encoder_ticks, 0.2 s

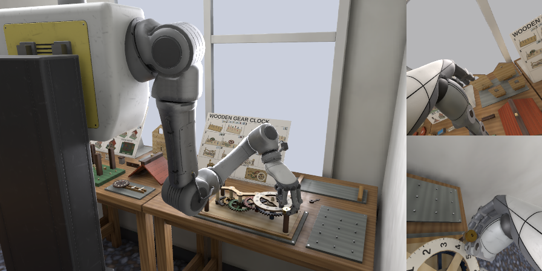R joints 6 -5 23 101 -44 -115 99, 357 -471 98, 0 0 -100, -70 -71 0, 28, tips 15 29 134, 26 73 135, 7 73 136, -11 45 66. L joints 80 66 -89 123 47 -65 88, 650 203 369, 0 0 -100, -100 0 0, 104, tips 9 10 133, 25 -112 135, 7 -113 135, -11 -113 131. Torso joints 911. Base. Camera -565 -525 607, 90 32 -29, 33 -94 -2
2120,1994,2308,3192,1543,745,3178,28,15,29,134,26,73,135,7,73,136,-11,45,66,2955,2802,1041,3444,2579,1305,3045,104,9,10,133,25,-112,135,7,-113,135,-11,-113,131,911,0,0,2048

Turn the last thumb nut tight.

2007,2056,2176,3284,1628,821,3056,27,15,29,134,26,74,135,7,73,136,-11,44,70,2956,2803,1041,3446,2579,1303,3046,104,9,10,133,25,-112,135,6,-113,135,-11,-113,131,910,0,0,2048
